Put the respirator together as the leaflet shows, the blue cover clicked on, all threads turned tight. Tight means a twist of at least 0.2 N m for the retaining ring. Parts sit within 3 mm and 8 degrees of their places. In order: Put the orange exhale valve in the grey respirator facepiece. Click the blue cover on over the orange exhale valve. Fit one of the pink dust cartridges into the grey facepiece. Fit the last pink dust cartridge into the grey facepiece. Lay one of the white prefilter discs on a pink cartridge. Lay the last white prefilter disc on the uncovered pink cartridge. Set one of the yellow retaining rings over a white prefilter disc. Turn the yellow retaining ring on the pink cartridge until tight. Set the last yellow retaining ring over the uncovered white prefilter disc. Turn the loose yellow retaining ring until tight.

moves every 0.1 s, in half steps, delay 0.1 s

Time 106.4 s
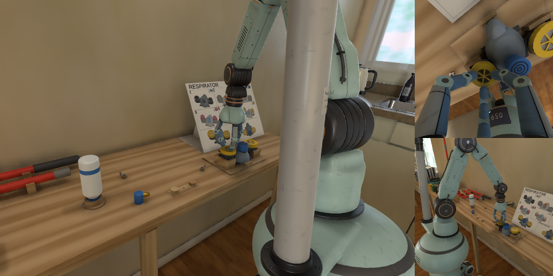C522 R525588450500600500597500477030t500478647i520512647m480512647e543454404

R500500500500380502500
R500500500500380502500
R500500500500382500500
R500502500500382500500
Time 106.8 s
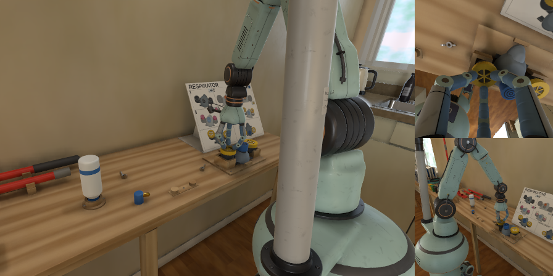C522 R525588450500600500579500561028t500478647i519511647m481511647e543454404

R500502500500382500500
R500500500500380500500
R500500500500382500500
R500500500498380500500
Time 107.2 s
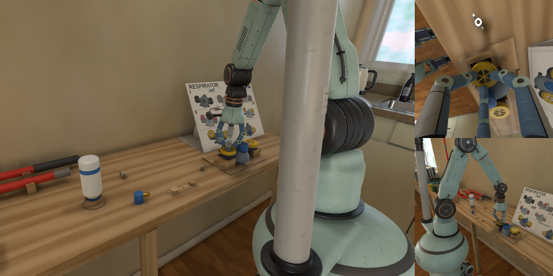C522 R525588450500600500503500600028t500478647i519511647m481511647e543454404

R500500500498380500500
R500500500500382500500
R500500500500380502500
R500500500500380502500
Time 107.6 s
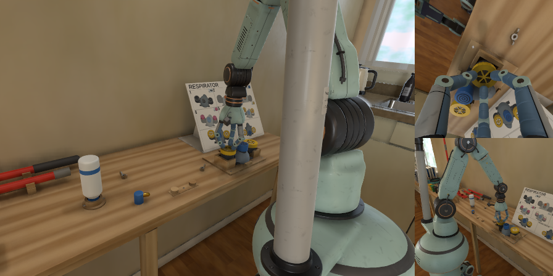C522 R525588450500600500424500565028t500478647i519511647m481511647e543454404

R500500500500382500500
R500500500500380500500
R500500500500380500500
R500500500500382500500
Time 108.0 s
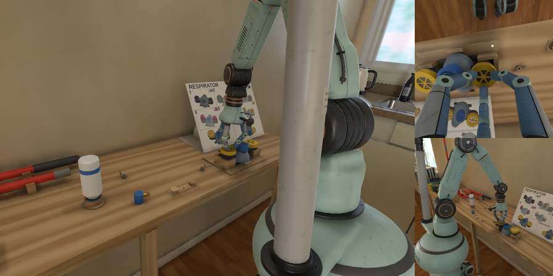C522 R525588450500600500402500482028t500478647i519511647m481511647e543454404

R500500500500382500500
R500500500500380500500
R500500500500382502500
R500502500500390502500
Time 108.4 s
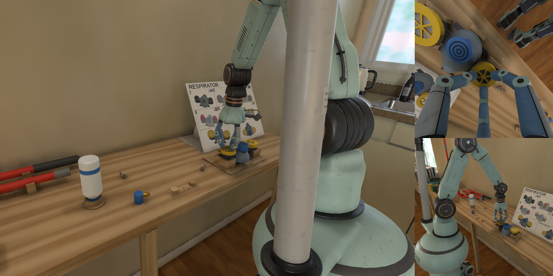C522 R525588450500600500452500412028t500478647i519511647m481511647e543454404

R498508502500424500500
R498514502500472500500
R498512502500538500500
R498510502500594500500
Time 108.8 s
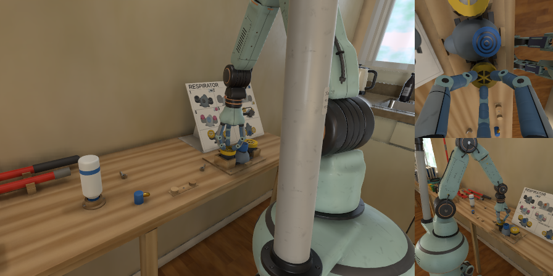C522 R525589450500600500505500400028t500478646i519511646m481511647e542455405

R500510502500618500500
R500510500500624498500
R500510500500624498500t500500501
R500510500500624500500
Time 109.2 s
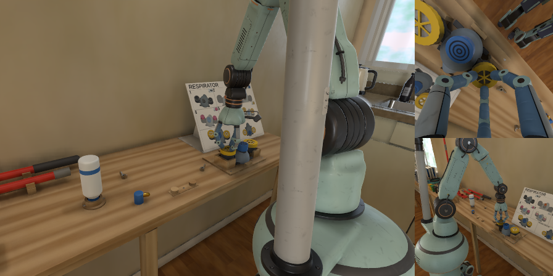C522 R525589450500600500434500424028t500478646i520511646m481512646e542455405

R500510500500626500500t500503499i495498498m504496498
R498510500500624500500t500507497i490495496m509493496
R498510500498622500500t500510496i487493494m512492494
R498506498498622500500t500507497i492495496m508495496
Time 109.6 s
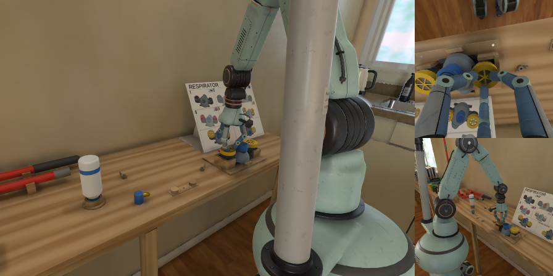C522 R525590451501600501400501505021t500480645i516509645m485509645e542455405

R498504500500622500500t500494503i507504503m492505503
R500502500502622500500m489506505
R500502500500620500500t500490504
R500502498500622500500t500492504i507504504m492505504
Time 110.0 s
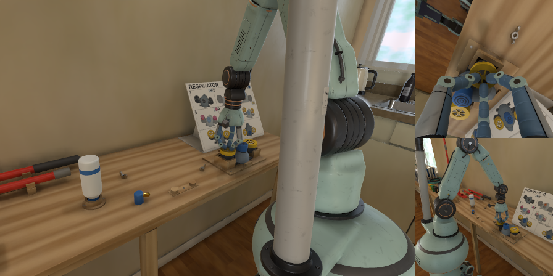C522 R525590451501600500442500581014t500484644i513507643m487507643e542456406

R500504498500624500500t500491503i507504503m492506504
R500504498500622500500t500491503i508504503m492507504
R498506500500622500500t500490504i509505504m491508505
R498506500500620500500t500489504i510505504m490508505
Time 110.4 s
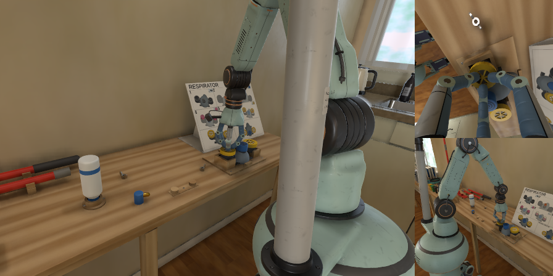C522 R525590450500600500528500596018t500482645i514509644m485507644e542456406

R496506500500620500500t500488504m490509505
R498508500500622500500i509505504m490508504
R500510500500622500500t500491502i508505503
R500510500500622498500t500493502m491504503
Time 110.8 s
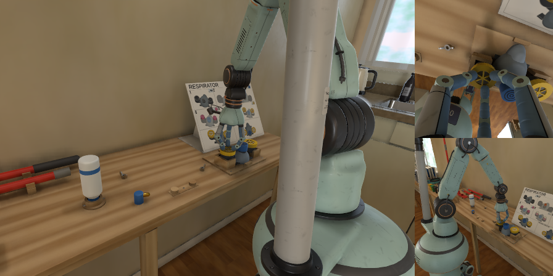C522 R525590450500600500593500538028t500477647i519510646m483513646e542455405

R500510500500620498500m491503503
R500510500500620500500t500495502m492502503
R500512500500622500500t500496502m492501503
R498512500500612500500t500497501m493500502
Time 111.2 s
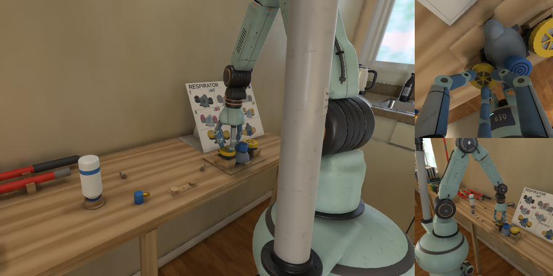C522 R525590450500600500587500451032t500475647i520512647m480515647e542455405

R498512500500570498500m493499502
R498512500500526498500t500498501i504503503m493498502
Ri504503502m494497501
Ri503503502m495496501
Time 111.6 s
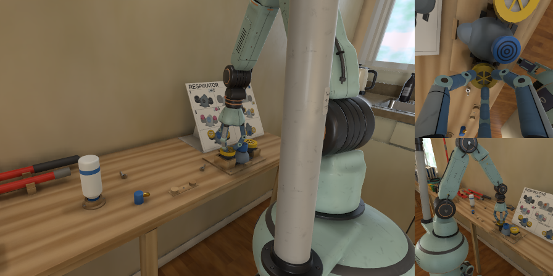C522 R525590450500600500550500413033t500475647i521512647m479515648e542455405

R500508500t500492500i509506501m490500500
R498488500t500478499i521513500m478507499
R496470498500492500500t500464497i534520497m466515497
R498472498500454502500t500477498i522512498m479513498
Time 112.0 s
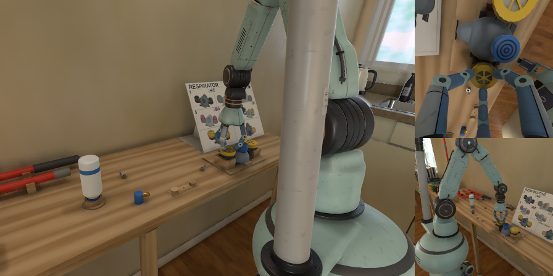C522 R525589450500600500549500413048t500468648i528516648m471514648e542455404

R500488500500414502500t500492499i508504498m494507499
R500500502500396500500t500503501i497498500m504502500
R500502500500390500500t500504501
R500500500500392500500
